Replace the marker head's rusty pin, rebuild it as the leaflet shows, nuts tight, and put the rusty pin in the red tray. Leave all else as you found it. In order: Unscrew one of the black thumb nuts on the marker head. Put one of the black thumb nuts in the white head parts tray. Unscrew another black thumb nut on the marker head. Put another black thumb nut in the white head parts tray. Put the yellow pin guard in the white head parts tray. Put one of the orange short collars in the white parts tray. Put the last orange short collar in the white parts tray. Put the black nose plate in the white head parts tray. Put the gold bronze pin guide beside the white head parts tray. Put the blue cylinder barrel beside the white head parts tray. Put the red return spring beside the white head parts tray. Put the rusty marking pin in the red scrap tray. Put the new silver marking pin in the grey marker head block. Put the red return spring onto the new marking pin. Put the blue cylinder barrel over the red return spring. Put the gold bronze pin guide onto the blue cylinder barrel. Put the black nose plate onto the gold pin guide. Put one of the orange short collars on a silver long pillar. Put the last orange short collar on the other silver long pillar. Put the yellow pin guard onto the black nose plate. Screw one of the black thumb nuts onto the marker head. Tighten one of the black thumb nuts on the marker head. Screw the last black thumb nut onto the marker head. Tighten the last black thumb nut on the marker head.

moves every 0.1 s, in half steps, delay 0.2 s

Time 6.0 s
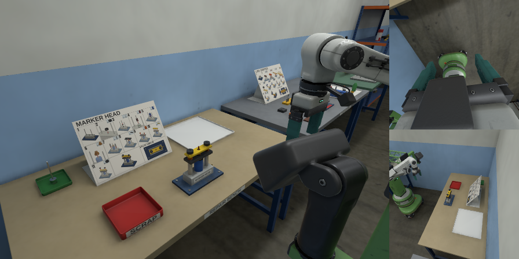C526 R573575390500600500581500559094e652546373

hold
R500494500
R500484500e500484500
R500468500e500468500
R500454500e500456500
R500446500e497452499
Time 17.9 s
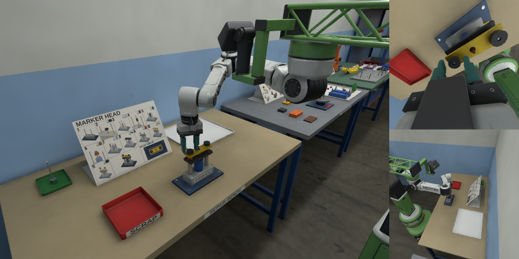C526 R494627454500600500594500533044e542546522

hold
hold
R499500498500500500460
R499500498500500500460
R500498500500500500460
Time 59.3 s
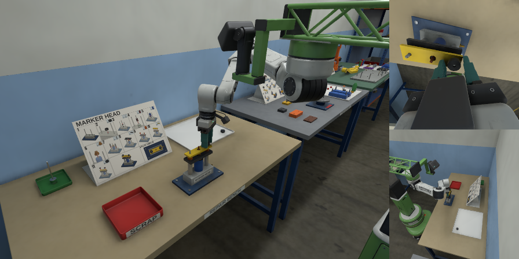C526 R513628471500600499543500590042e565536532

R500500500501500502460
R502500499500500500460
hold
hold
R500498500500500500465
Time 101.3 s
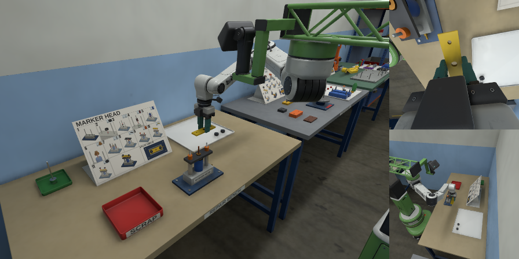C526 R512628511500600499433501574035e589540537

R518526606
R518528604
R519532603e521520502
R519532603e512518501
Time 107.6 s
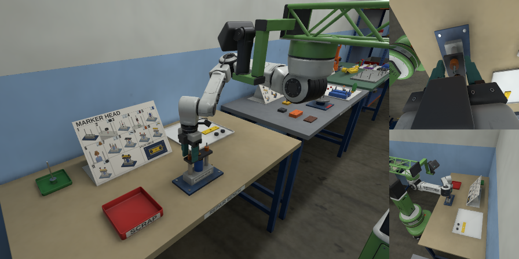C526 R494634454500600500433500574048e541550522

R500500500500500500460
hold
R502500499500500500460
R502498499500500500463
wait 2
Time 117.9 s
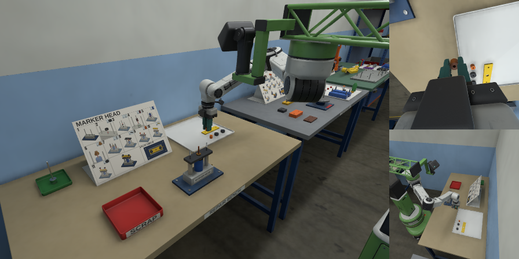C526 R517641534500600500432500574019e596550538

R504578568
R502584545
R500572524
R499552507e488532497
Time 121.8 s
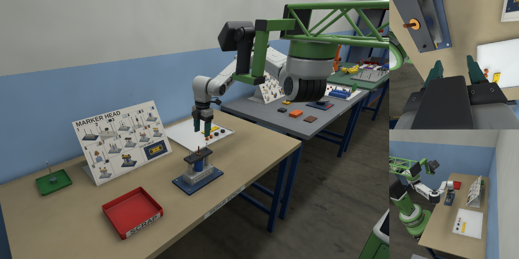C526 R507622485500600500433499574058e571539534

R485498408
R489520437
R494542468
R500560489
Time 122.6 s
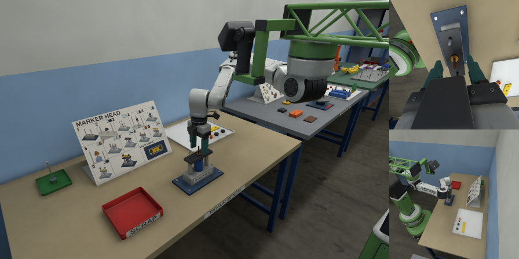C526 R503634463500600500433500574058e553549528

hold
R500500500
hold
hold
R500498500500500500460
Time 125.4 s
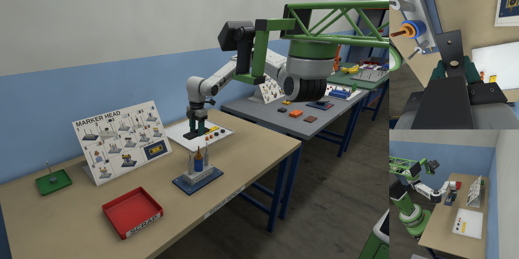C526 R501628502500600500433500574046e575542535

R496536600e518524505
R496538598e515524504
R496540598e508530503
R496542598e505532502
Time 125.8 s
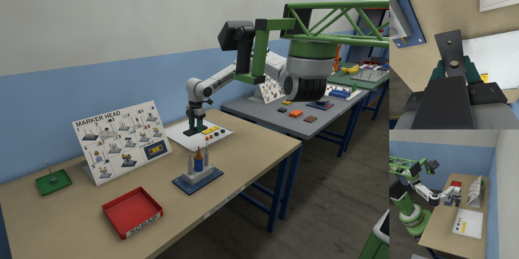C526 R500637524500600500433500574046e580547537

R495546596e494534501
R496552594e488542499
R494554590e485540496
R494562586e475548493
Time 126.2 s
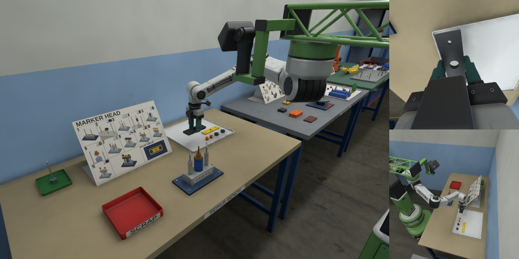C526 R500646542500600499433501574046e579554537

R494566570e470554491
R497574547e471554489
R498562525
R497544508
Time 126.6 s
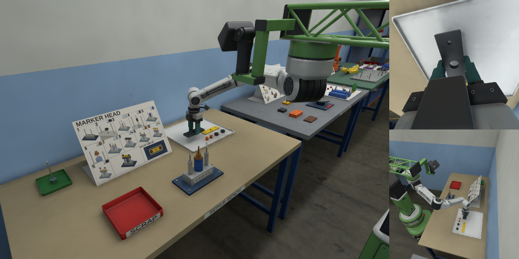C526 R499660557500600499433501574046e574565535

R497524499
R498508496
R499500498
hold
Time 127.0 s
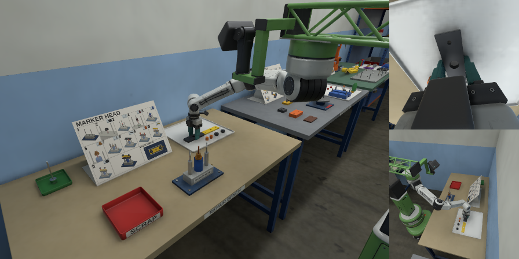C526 R499667558500600500433500574046e572570534

hold
R500500500500500500512
hold
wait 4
R499490498
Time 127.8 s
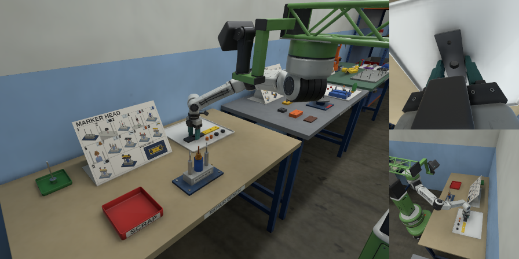C526 R499667558500600500433500574058e572570534

R499470498
R500444491
R503422472e525444513
R503414448e525436513
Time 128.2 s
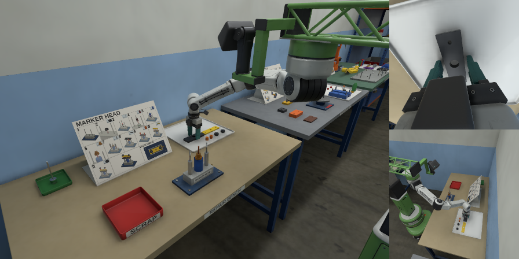C526 R499661557500600500433500574058e574566535

R504420426e524436509
R507430412
R505438404
R505446397
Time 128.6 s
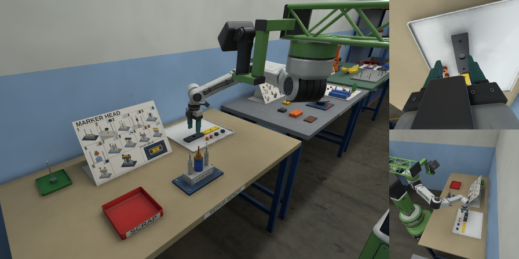C526 R500644543500600501433499574058e579553537

R506452395e499462498
R505456393e489462496
R504458391e487466495
R505460388
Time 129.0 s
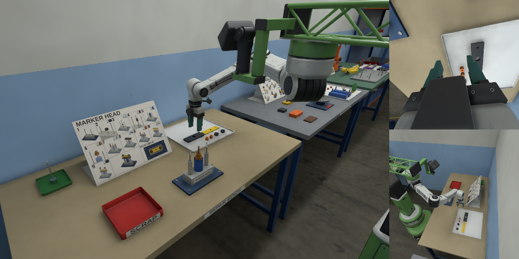C526 R501634522500600501433499574058e580545536

R505464388
R506466390
R505470388e455482487
R507474388e450482485
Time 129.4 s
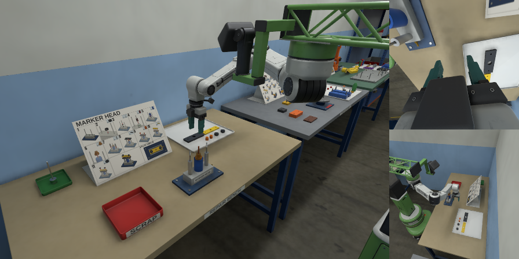C526 R501627501500600501433499574058e575541535

R504476386e442488482
R506484390e439498481
R505490397e435500476
R506506419e441508476
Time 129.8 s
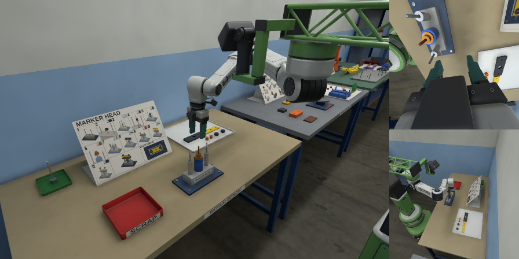C526 R503621478500600500433500574058e563538531

R502524451
R502544479
R499560494
R500564500
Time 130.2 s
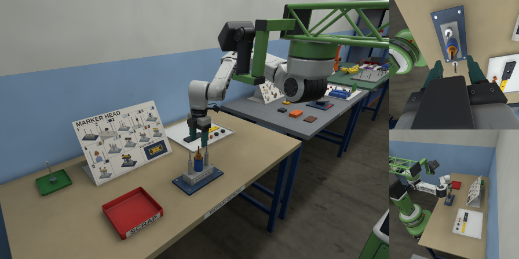C526 R503624463500600500433500574058e554542528

R500554500
R502534499
R500514500
R500504500
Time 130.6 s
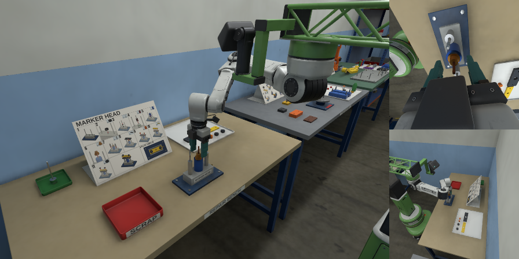C526 R503637463500600500433500574058e552551528

hold
hold
R500498500500500500460
R500498500500500500460
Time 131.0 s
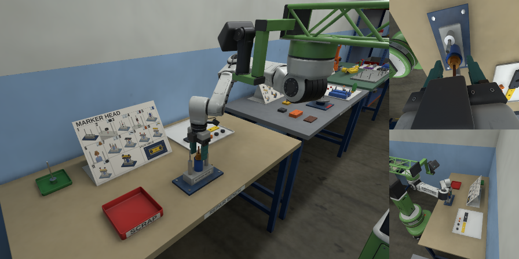C526 R503637463500600500433500574058e552552528

R500498500500500500460
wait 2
R500500500500500500460
R500500500500500500461
hold
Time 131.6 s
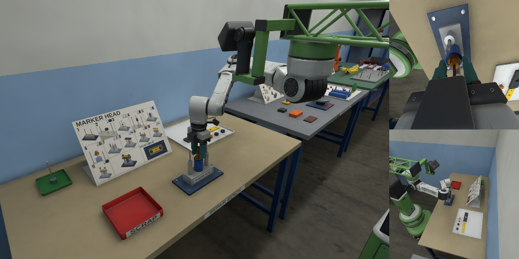C526 R503637463500600500433500574026e552551528

hold
hold
hold
hold
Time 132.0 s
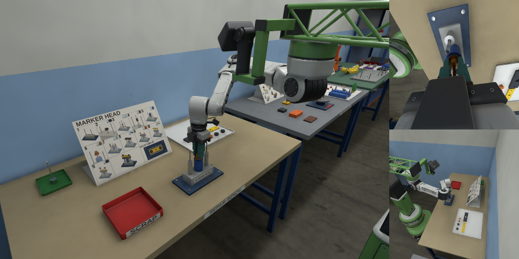C526 R503637463500600500433500574019e552551528

R500496500
R500482500
R500466500e503466501
R502448499
R500434500
R502434499
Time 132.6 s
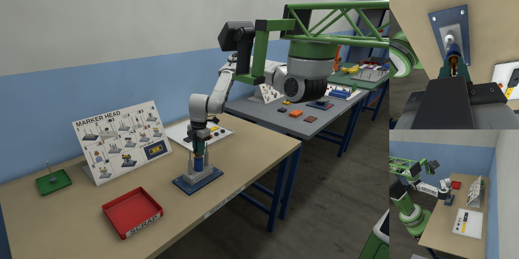C526 R503633463500600500433500574019e553546528

R501442502
R499460518
R500482539
R500502570e549492517
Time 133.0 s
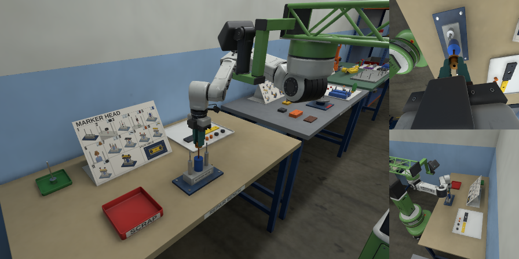C526 R503620463500600500433500574019e556538528

R501514591
R502524602
R502530602
R502534602e550516515
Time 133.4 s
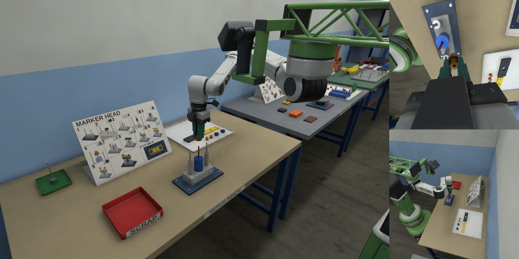C526 R503621479500600500433500574019e568538533

R501534600e545516513
R503538600e540522511
R502542598e532524508
R501546596e527524506
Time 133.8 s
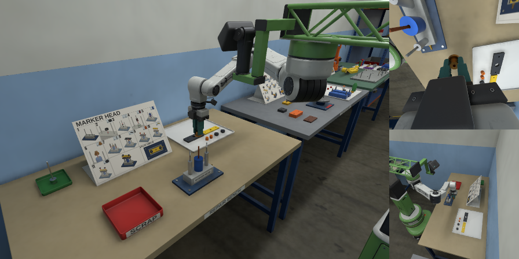C526 R504629503500600499433501574019e578543536

R500548594e522530505
R501554591e515532504
R502560589
R503570580
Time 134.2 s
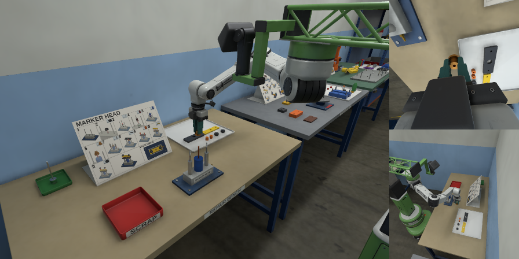C526 R504640523500600499433501574019e582549537

R500574570
R500578548e489552496
R500574529e489548494
R499556512e487532495
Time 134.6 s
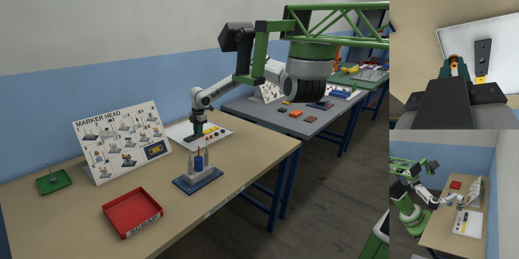C526 R504654537500600499433501574019e582560537

R498536501
R499516498
hold
hold
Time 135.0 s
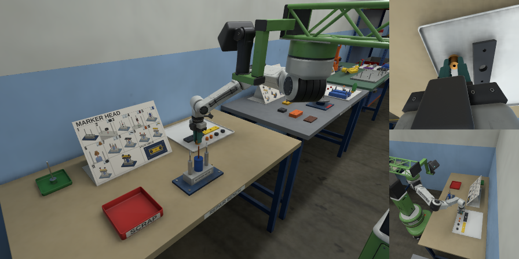C526 R504664539500600500433500574019e580565536

R502500499500500500535
hold
hold
hold
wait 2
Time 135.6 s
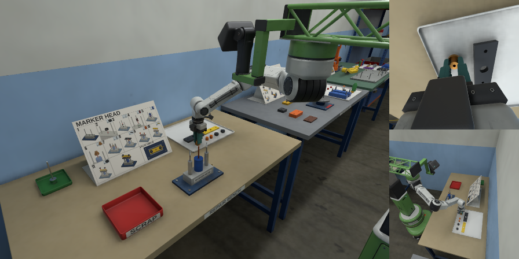C526 R504665539500600500433500574022e580565536

hold
hold
hold
hold
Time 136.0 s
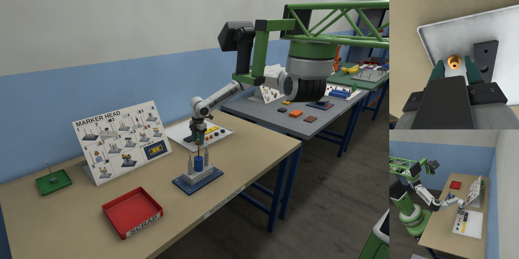C526 R504665539500600500433500574054e580565536

R500490500
R500474500
R499448494
R499424483
R499412463
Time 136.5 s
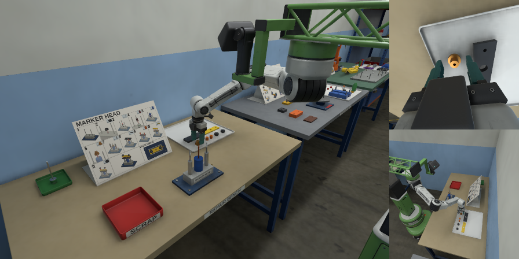C526 R504659539500600500433500574054e581562537

R500416441
R501426423
R500436412e488446497
R498442407
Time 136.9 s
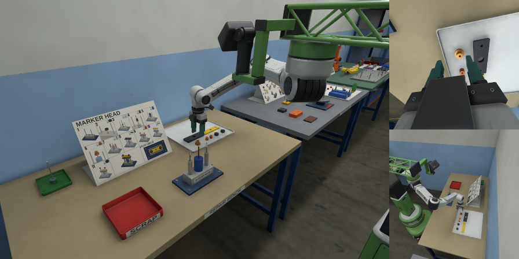C526 R504642528500600500433500574054e584552537

R498448402
R500454402
R499458400e471474493
R498462396e461478491
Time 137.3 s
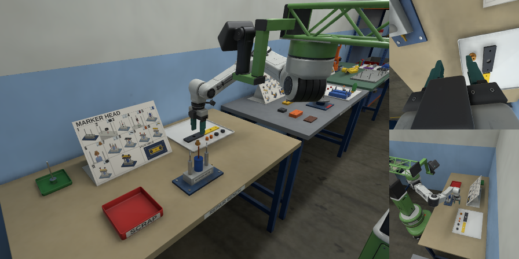C526 R504632510500600500433499574054e580543536

R499466395e456480489
R499470395e447482484
R499472393
R499480395
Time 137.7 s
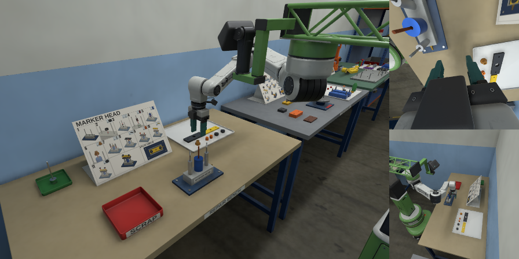C526 R504623486500600500433500574054e570539534

R500490402
R498504422
R499522452
R502542479e477528493
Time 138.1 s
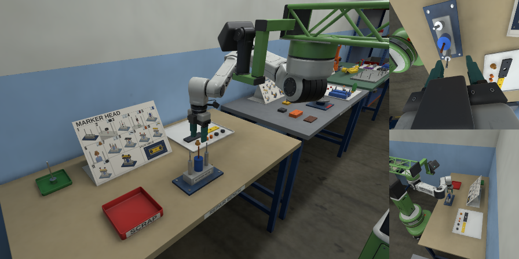C526 R503621466500600500433500574054e557539529

R501558493e486538498
R499568498e488546499
R500570500
R500562500
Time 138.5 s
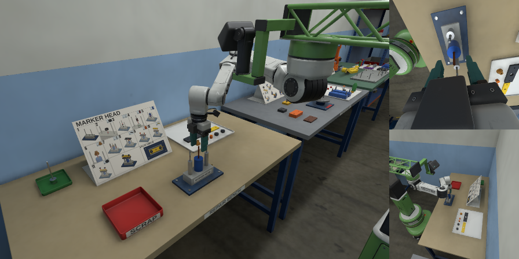C526 R503632463500600500433500574054e553547528

R500550500
R500532500
R502514499
hold
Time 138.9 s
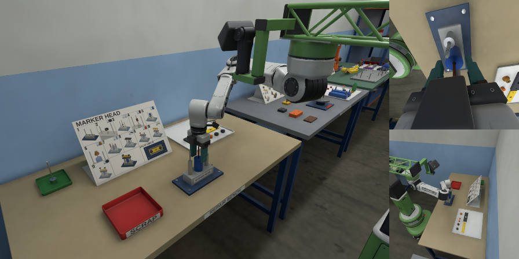C526 R503643463500600500433500574054e552556528

hold
hold
R500498500500500500460
R500498500500500500460
R500500500500500500460
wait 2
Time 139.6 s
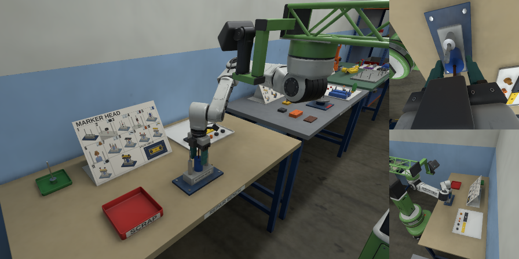C526 R503644463500600500433500574054e552556528

R500498500500500500460
R500498500500500500490
R500498500500500500490
R500490500500500500490
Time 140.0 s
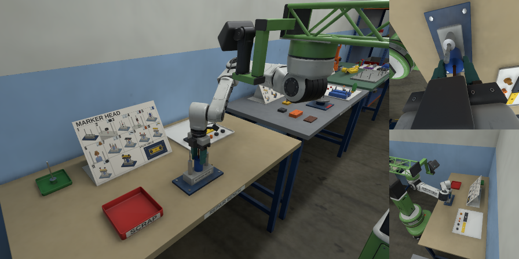C526 R503644463500600500433500574042e552556528

R500472500
R500452500
R502436499e505446502
R500428500
R500426500
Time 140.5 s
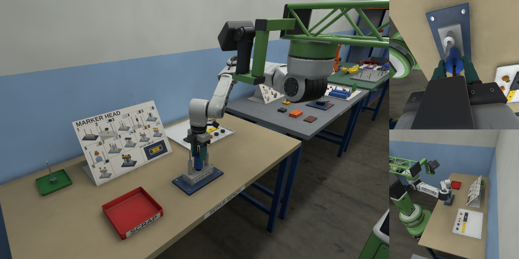C526 R503637463500600500433500574042e553549528

R500428500
R500426500
R500430500e514448498
R500436500e514448496
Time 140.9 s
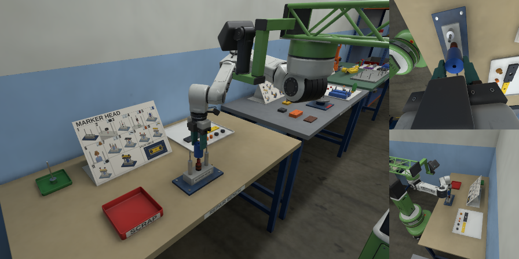C526 R503619463500600500433500574042e555538528

R498450516e520466500
R495472542e534484511
R492496571e548502520
R490514592e554512522
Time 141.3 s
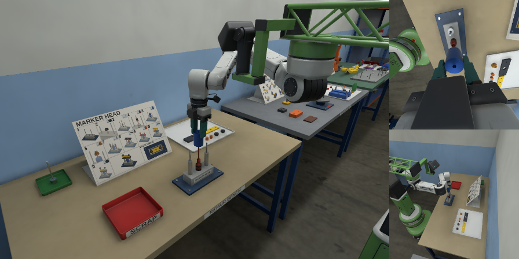C526 R503609467500600500433500574042e560531528

R491528603e554520522
R489534603e548526520
R489540603e540526515
R488544602
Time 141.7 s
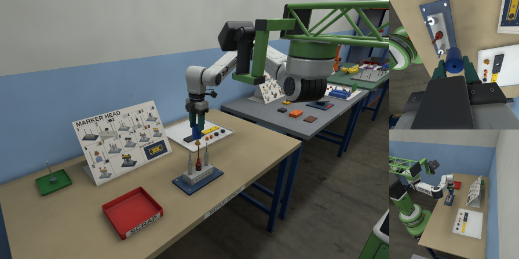C526 R501613485500600499433501574042e571535533

R489548599
R490552596
R489556594e514536507
R490562590e509538505
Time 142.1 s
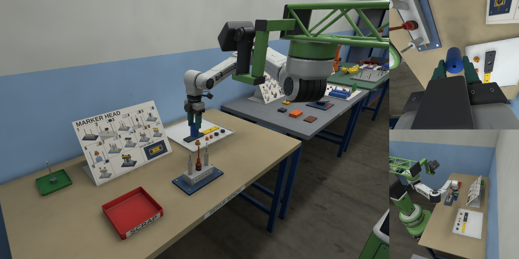C526 R499623506501600499433501574042e577542536

R491570583e499544503
R492578576e495552502
R493582558
R494584536
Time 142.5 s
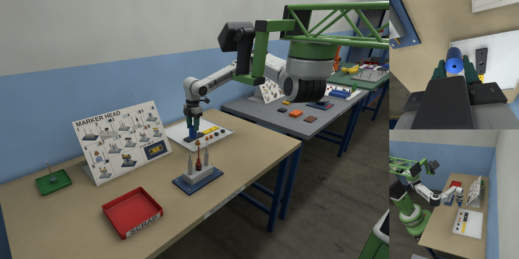C526 R497637525501600499433501574042e577552536

R497570517e487546495
R498548505e494526496
R499526498e495512498
R499510498
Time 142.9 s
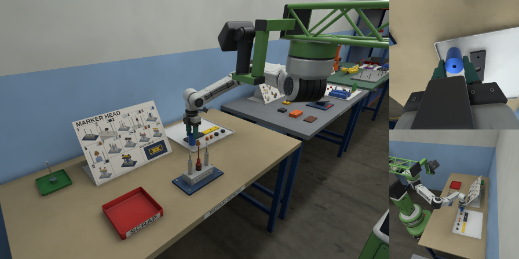C526 R496653532501600500433501574042e575561535

hold
hold
R500500500500500500512
hold
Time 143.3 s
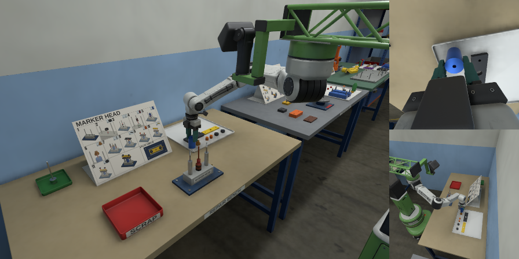C526 R496656532500600500433500574042e575562535

hold
hold
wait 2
R500490500
R500472500
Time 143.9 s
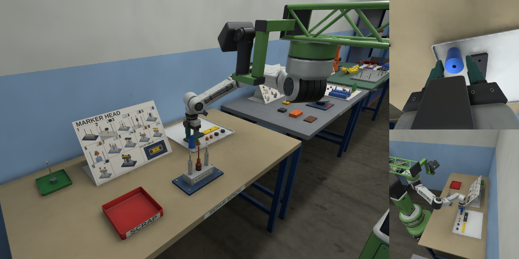C526 R496656532500600500433500574054e574562535

R501452493
R502438479
R505434456e508454503
R507434431e505452502
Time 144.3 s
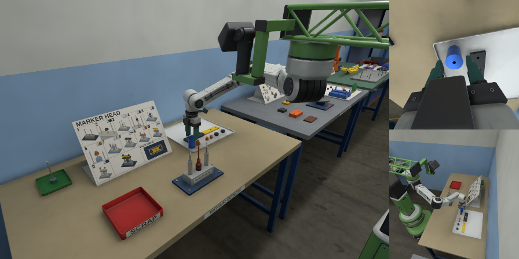C526 R496649531500600500433500574054e576557536

R509440413e500456500
R512448403
R511452401
R512456398
